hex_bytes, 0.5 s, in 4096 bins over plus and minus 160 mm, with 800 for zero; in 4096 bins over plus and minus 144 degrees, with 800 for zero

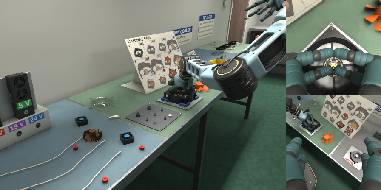R 558 75 1208, -80 60 3, -2 -9 100, 112, tips 19 -66 131, 19 66 131, -19 66 131, -19 -66 131. L 179 418 1039, -6 78 62, 100 0 9, 0, tips 19 8 108, 19 -6 108, -19 -9 109, -19 9 109. Base. Camera 462, 0 39 92, 100 0 0

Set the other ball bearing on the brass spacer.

800800800800800800000800800800800800800800800800800800800800800800800800800E3780083E8108007B381D8007B8810800847810800800800
